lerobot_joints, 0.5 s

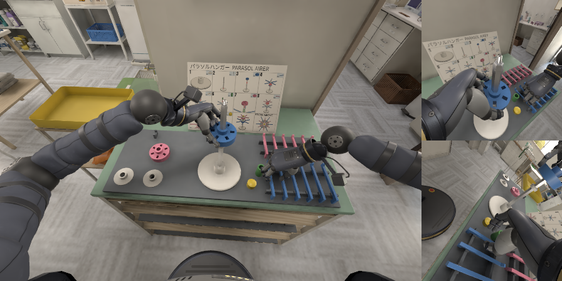R joints 52 69 -71 114 100 -54 -54, 402 -221 87, 0 0 -100, 7 100 0, 30, tips 15 24 124, 23 70 125, 6 69 125, -10 41 66, -22 39 60. L joints 56 35 -57 120 57 -64 68, 469 -29 245, -19 -59 -79, -95 31 0, 52, tips 15 -3 124, 15 -94 126, 7 -45 63, -10 -43 55, -22 -42 51. Torso joints 722. Base. Head 0 51. Camera 126 0 628, 63 0 -78, 0 -100 0
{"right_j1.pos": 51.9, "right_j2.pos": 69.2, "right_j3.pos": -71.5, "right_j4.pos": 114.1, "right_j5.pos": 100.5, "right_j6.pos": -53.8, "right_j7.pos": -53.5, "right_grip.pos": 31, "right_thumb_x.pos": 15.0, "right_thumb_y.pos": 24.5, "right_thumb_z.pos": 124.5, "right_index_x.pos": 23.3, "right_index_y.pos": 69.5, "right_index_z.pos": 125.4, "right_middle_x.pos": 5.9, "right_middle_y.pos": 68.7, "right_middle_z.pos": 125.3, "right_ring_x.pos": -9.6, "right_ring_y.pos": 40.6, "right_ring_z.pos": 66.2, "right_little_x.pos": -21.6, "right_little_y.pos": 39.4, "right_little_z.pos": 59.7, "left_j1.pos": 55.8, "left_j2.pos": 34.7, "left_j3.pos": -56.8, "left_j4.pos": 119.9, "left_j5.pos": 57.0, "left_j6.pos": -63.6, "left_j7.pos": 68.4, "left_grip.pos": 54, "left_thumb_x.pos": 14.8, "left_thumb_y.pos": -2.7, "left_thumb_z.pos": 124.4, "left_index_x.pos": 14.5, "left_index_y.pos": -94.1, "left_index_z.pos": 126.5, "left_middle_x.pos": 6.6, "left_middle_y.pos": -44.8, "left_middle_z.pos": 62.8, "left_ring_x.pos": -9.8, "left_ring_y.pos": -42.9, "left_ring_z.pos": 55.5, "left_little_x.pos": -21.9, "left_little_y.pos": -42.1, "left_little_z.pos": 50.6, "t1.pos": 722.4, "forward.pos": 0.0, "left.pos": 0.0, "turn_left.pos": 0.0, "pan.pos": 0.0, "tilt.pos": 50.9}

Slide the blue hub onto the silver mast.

{"right_j1.pos": 51.8, "right_j2.pos": 69.2, "right_j3.pos": -71.5, "right_j4.pos": 114.1, "right_j5.pos": 100.5, "right_j6.pos": -53.8, "right_j7.pos": -53.6, "right_grip.pos": 31, "right_thumb_x.pos": 15.1, "right_thumb_y.pos": 24.4, "right_thumb_z.pos": 124.5, "right_index_x.pos": 23.6, "right_index_y.pos": 69.3, "right_index_z.pos": 124.8, "right_middle_x.pos": 5.9, "right_middle_y.pos": 68.9, "right_middle_z.pos": 125.4, "right_ring_x.pos": -9.7, "right_ring_y.pos": 40.8, "right_ring_z.pos": 66.2, "right_little_x.pos": -21.3, "right_little_y.pos": 39.6, "right_little_z.pos": 59.9, "left_j1.pos": 51.9, "left_j2.pos": 35.0, "left_j3.pos": -58.6, "left_j4.pos": 119.2, "left_j5.pos": 52.8, "left_j6.pos": -60.4, "left_j7.pos": 67.1, "left_grip.pos": 39, "left_thumb_x.pos": 16.3, "left_thumb_y.pos": -22.9, "left_thumb_z.pos": 123.6, "left_index_x.pos": 15.5, "left_index_y.pos": -76.7, "left_index_z.pos": 128.1, "left_middle_x.pos": 6.6, "left_middle_y.pos": -44.8, "left_middle_z.pos": 62.7, "left_ring_x.pos": -10.0, "left_ring_y.pos": -42.7, "left_ring_z.pos": 55.6, "left_little_x.pos": -21.6, "left_little_y.pos": -42.1, "left_little_z.pos": 50.6, "t1.pos": 722.4, "forward.pos": 0.0, "left.pos": 0.0, "turn_left.pos": 0.0, "pan.pos": 0.0, "tilt.pos": 50.9}
